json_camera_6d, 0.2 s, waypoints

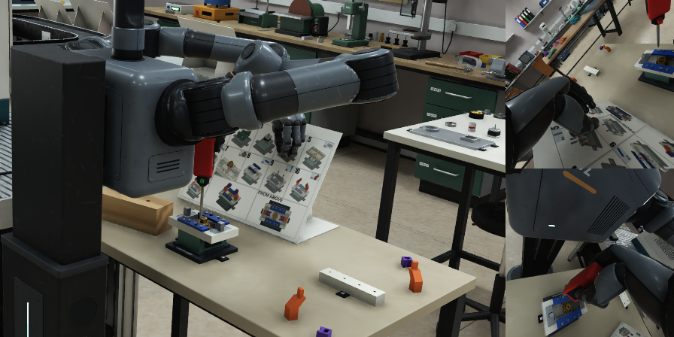R -107 -55 1719, -9 96 28, -100 -8 -4, 35, tips 22 20 124, 26 72 125, 6 70 124, -14 43 56. L 78 -49 1970, -8 95 29, -44 -30 85, 19, tips 17 -29 123, 25 -64 125, 6 -64 125, -13 -41 67. Base. Camera 734, 8 -95 -29
{"right": {"position": [-0.107, -0.055, 1.719], "rotation": [0.014, 0.279, -0.960, -0.996, -0.080, -0.038], "gripper": 0.035, "thumb": [0.022, 0.020, 0.124], "index": [0.026, 0.072, 0.125], "middle": [0.006, 0.070, 0.124], "ring": [-0.014, 0.043, 0.056]}, "left": {"position": [0.078, -0.049, 1.970], "rotation": [-0.895, 0.061, -0.442, -0.439, -0.297, 0.848], "gripper": 0.019, "thumb": [0.017, -0.029, 0.123], "index": [0.025, -0.064, 0.125], "middle": [0.006, -0.064, 0.125], "ring": [-0.013, -0.041, 0.067]}, "base": [0.000, 0.000, 0.000]}

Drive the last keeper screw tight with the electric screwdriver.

{"right": {"position": [-0.121, -0.065, 1.730], "rotation": [-0.099, 0.268, -0.958, -0.991, -0.113, 0.070], "gripper": 0.020, "thumb": [0.022, 0.061, 0.108], "index": [0.024, 0.050, 0.119], "middle": [0.005, 0.053, 0.117], "ring": [-0.013, 0.043, 0.056]}, "left": {"position": [0.078, -0.049, 1.970], "rotation": [-0.895, 0.061, -0.442, -0.439, -0.297, 0.848], "gripper": 0.019, "thumb": [0.017, -0.029, 0.123], "index": [0.025, -0.065, 0.125], "middle": [0.006, -0.064, 0.125], "ring": [-0.013, -0.041, 0.067]}, "base": [0.000, 0.000, 0.000]}
